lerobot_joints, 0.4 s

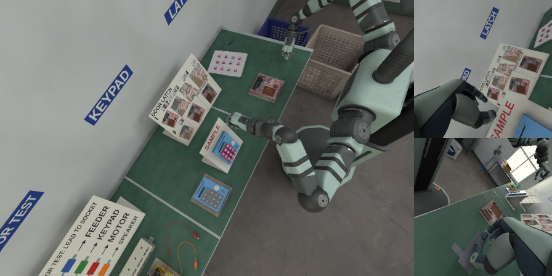R joints 131 32 -6 97 -24 -46 -105, 450 -271 53, 0 0 -100, -7 100 0, 6, tips 15 25 91, 15 50 92, 6 37 54, -8 35 49. L joints 126 86 86 128 63 22 -68, 493 352 284, 49 15 -86, -86 20 -46, 11, tips 13 -23 104, 12 -56 105, 5 -36 62, -8 -34 55. Torso joints 659. Base. Camera 268 663 1093, 33 -24 -91, -86 -48 -19
{"right_j1.pos": 130.8, "right_j2.pos": 31.7, "right_j3.pos": -5.6, "right_j4.pos": 96.5, "right_j5.pos": -23.5, "right_j6.pos": -45.6, "right_j7.pos": -105.4, "right_grip.pos": 8, "right_thumb_x.pos": 14.8, "right_thumb_y.pos": 24.9, "right_thumb_z.pos": 90.6, "right_index_x.pos": 15.0, "right_index_y.pos": 50.4, "right_index_z.pos": 91.9, "right_middle_x.pos": 5.8, "right_middle_y.pos": 37.1, "right_middle_z.pos": 54.4, "right_ring_x.pos": -8.3, "right_ring_y.pos": 35.0, "right_ring_z.pos": 48.7, "left_j1.pos": 126.2, "left_j2.pos": 86.3, "left_j3.pos": 86.2, "left_j4.pos": 128.5, "left_j5.pos": 63.4, "left_j6.pos": 21.7, "left_j7.pos": -67.7, "left_grip.pos": 13, "left_thumb_x.pos": 12.8, "left_thumb_y.pos": -22.9, "left_thumb_z.pos": 104.2, "left_index_x.pos": 12.5, "left_index_y.pos": -56.1, "left_index_z.pos": 105.1, "left_middle_x.pos": 5.2, "left_middle_y.pos": -36.3, "left_middle_z.pos": 61.8, "left_ring_x.pos": -8.1, "left_ring_y.pos": -33.6, "left_ring_z.pos": 55.1, "t1.pos": 658.9, "forward.pos": 0.0, "left.pos": 0.0, "turn_left.pos": 0.0}

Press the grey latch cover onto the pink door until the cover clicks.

{"right_j1.pos": 139.2, "right_j2.pos": 34.3, "right_j3.pos": -3.1, "right_j4.pos": 108.5, "right_j5.pos": -17.9, "right_j6.pos": -28.0, "right_j7.pos": -94.0, "right_grip.pos": 0, "right_thumb_x.pos": 15.2, "right_thumb_y.pos": 28.4, "right_thumb_z.pos": 89.2, "right_index_x.pos": 15.4, "right_index_y.pos": 45.7, "right_index_z.pos": 89.6, "right_middle_x.pos": 5.7, "right_middle_y.pos": 37.1, "right_middle_z.pos": 55.1, "right_ring_x.pos": -8.3, "right_ring_y.pos": 34.6, "right_ring_z.pos": 49.3, "left_j1.pos": 126.1, "left_j2.pos": 86.3, "left_j3.pos": 86.2, "left_j4.pos": 128.5, "left_j5.pos": 63.3, "left_j6.pos": 21.8, "left_j7.pos": -67.7, "left_grip.pos": 13, "left_thumb_x.pos": 12.9, "left_thumb_y.pos": -22.7, "left_thumb_z.pos": 104.2, "left_index_x.pos": 12.3, "left_index_y.pos": -55.9, "left_index_z.pos": 105.0, "left_middle_x.pos": 5.1, "left_middle_y.pos": -36.2, "left_middle_z.pos": 61.7, "left_ring_x.pos": -8.1, "left_ring_y.pos": -33.6, "left_ring_z.pos": 55.2, "t1.pos": 659.3, "forward.pos": 0.0, "left.pos": 0.0, "turn_left.pos": 0.0}
